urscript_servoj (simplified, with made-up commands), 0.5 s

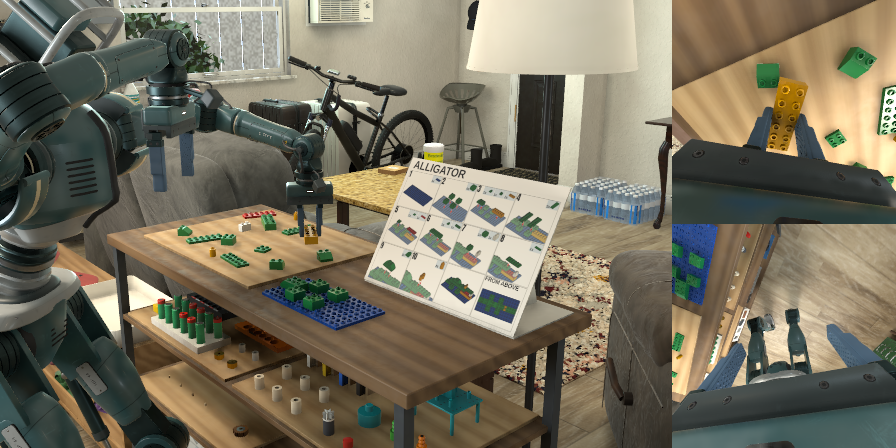R joints 124 39 -89 116 -56 98 -101, 331 -120 327, 0 0 -100, 0 -100 0, 110. L joints 98 74 -111 94 -89 77 -55, 436 445 71, -1 0 -100, -96 -27 0, 30. Torso joints 385. Base. Camera 825 -1292 590, -18 95 -27, 98 18 -1
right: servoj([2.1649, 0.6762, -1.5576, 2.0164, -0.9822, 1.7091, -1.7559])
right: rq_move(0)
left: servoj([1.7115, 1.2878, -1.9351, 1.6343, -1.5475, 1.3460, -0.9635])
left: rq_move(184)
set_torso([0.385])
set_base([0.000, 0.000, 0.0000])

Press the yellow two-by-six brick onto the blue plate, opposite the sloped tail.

left: servoj([1.7093, 0.9953, -1.9419, 1.6122, -1.5000, 1.3204, -0.5152])
left: rq_move(255)
set_base([0.000, 0.000, 0.0003])
